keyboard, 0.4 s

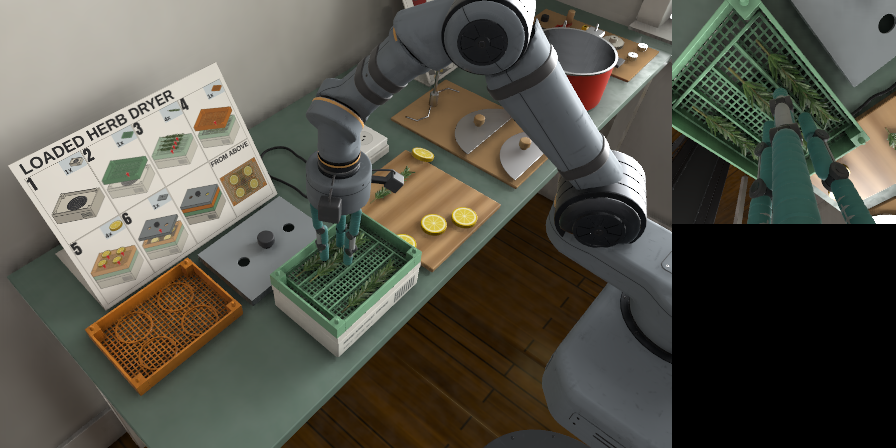R 0 777 637, -1 100 -1, -74 0 68, 32. Base. Camera 888, 0 74 67, 100 0 0

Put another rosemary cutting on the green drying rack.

> d1 f10 x1
